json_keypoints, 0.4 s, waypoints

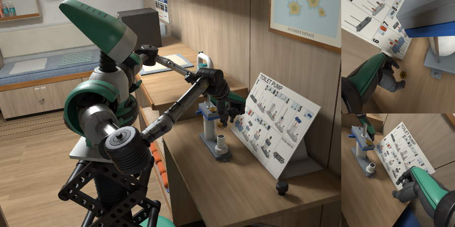R 490 -142 1043, 0 -1 -100, 65 76 -1, 10, tips 15 29 124, 15 65 125, 7 43 74, -10 40 66, -22 39 59. L 471 278 837, -1 0 -100, -94 35 1, 27, tips 15 -18 124, 15 -75 125, 7 -44 74, -10 -40 66, -22 -39 60. Base. Camera 434 -1132 1550, -13 90 -42, 99 9 -10
{"right": {"points": [489.8, -141.2, 1163.0, 479.8, -153.4, 1043.1, 499.3, -130.3, 1042.9], "thumb": [15.0, 29.0, 124.3], "index": [15.3, 65.0, 125.2], "middle": [6.5, 43.4, 73.8], "ring": [-9.9, 40.3, 66.0], "little": [-21.7, 39.0, 59.4]}, "left": {"points": [472.1, 277.6, 957.0, 449.3, 285.9, 837.2, 493.4, 269.3, 836.9], "thumb": [15.2, -17.5, 123.9], "index": [15.2, -75.3, 125.3], "middle": [6.7, -44.0, 73.7], "ring": [-9.6, -40.4, 65.6], "little": [-21.6, -39.0, 59.5]}, "base": [0.0, 0.0, 0.000]}

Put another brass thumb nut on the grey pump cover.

{"right": {"points": [490.0, -141.3, 1163.1, 480.2, -153.3, 1043.2, 499.4, -130.7, 1043.0], "thumb": [15.0, 29.1, 124.3], "index": [14.7, 65.1, 125.0], "middle": [6.5, 43.5, 73.9], "ring": [-9.9, 40.4, 65.5], "little": [-21.5, 39.0, 59.4]}, "left": {"points": [471.3, 278.1, 939.0, 451.4, 284.3, 819.0, 490.0, 269.7, 819.0], "thumb": [15.3, -22.5, 123.9], "index": [15.2, -70.1, 125.3], "middle": [6.6, -44.0, 73.8], "ring": [-9.7, -40.6, 64.8], "little": [-21.3, -39.6, 59.0]}}
